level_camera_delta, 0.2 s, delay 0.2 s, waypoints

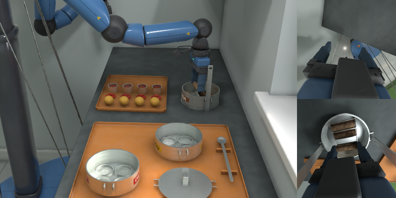R 196 597 1300, 0 100 0, 21 0 -98, 64. L -214 527 1819, 13 99 11, 14 9 -99, 94. Base. Camera 1494, 0 45 89, 100 0 0

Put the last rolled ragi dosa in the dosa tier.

R499536499501501500499 L500500501500500500500 B501499500
